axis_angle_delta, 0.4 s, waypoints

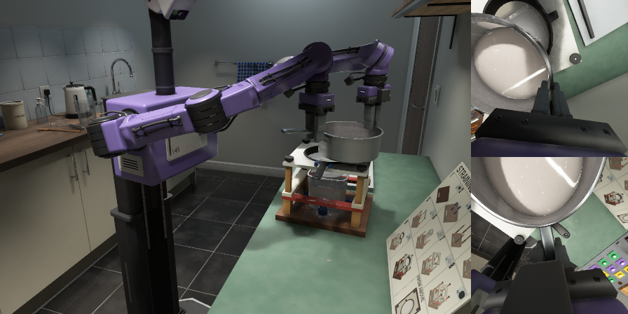R 511 111 305, 3 0 -100, 88 -47 2, 23. L 620 309 307, 3 -1 -100, 48 88 0, 10. Base. Camera 846 -824 578, -51 79 -32, 84 54 -2

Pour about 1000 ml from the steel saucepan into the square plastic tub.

right position: 0.2 -5.8 1.0; rotation: -0.28 0.11 -0.95 0.5; gripper: 0.0
left position: -0.4 -5.0 1.0; rotation: 0.54 -0.82 -0.20 0.5; gripper: 0.0
base: 0.0 0.0 0.0
